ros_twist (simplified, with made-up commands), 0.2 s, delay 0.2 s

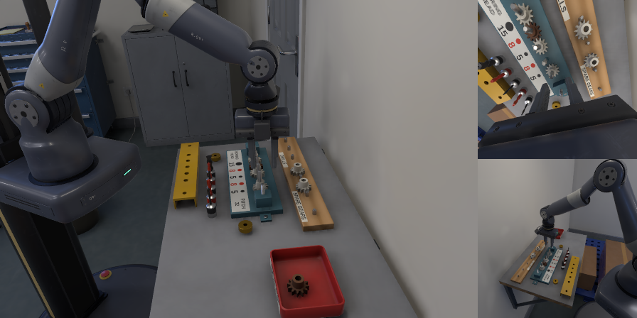R 542 146 97, 0 0 -100, 93 38 0, 34. Base. Camera 815 -479 502, -41 76 -50, 90 44 -7

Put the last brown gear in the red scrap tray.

twist: {linear: {x: -0.111, y: 0.161, z: -0.065}, angular: {x: -0.03, y: -0.01, z: 0.00}}
gripper: {position: 0.034}
cmd_vel: {linear: {x: 0.000, y: 0.000}, angular: {z: 0.00}}
